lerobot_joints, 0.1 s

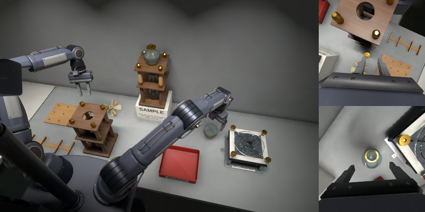R joints 36 50 0 53 -18 66 8, 520 -561 940, 0 0 -100, -61 -79 0, 105. L joints 4 39 24 77 -22 90 -136, 470 141 1089, -33 -10 -94, -31 95 1, 36. Torso joints 586. Base. Camera -193 -427 1887, 63 15 -77, 21 -98 -2
{"right_j1.pos": 35.8, "right_j2.pos": 49.8, "right_j3.pos": 0.4, "right_j4.pos": 52.9, "right_j5.pos": -17.9, "right_j6.pos": 66.1, "right_j7.pos": 7.7, "right_grip.pos": 95, "left_j1.pos": 4.0, "left_j2.pos": 39.1, "left_j3.pos": 24.2, "left_j4.pos": 77.3, "left_j5.pos": -21.6, "left_j6.pos": 89.8, "left_j7.pos": -135.7, "left_grip.pos": 32, "t1.pos": 586.0, "forward.pos": 0.0, "left.pos": 0.0, "turn_left.pos": 0.0}

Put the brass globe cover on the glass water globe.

{"right_j1.pos": 35.8, "right_j2.pos": 49.9, "right_j3.pos": 0.4, "right_j4.pos": 53.0, "right_j5.pos": -17.9, "right_j6.pos": 65.9, "right_j7.pos": 7.7, "right_grip.pos": 95, "left_j1.pos": 5.0, "left_j2.pos": 43.5, "left_j3.pos": 23.0, "left_j4.pos": 80.9, "left_j5.pos": -23.6, "left_j6.pos": 82.1, "left_j7.pos": -135.1, "left_grip.pos": 32, "t1.pos": 586.0, "forward.pos": -0.2, "left.pos": 0.1, "turn_left.pos": 0.0}
